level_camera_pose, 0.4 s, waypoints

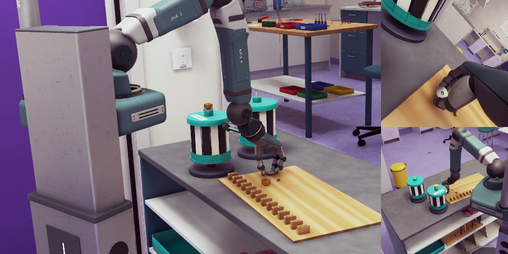R 209 603 1717, 0 100 0, 86 0 50, 26, tips 15 26 124, 21 66 125, 4 66 125. Base. Camera 628, -2 25 97, 100 6 0
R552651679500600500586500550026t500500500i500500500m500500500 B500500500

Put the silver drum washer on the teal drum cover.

R552647680500600500586500550011t500507499i500497500m500498499
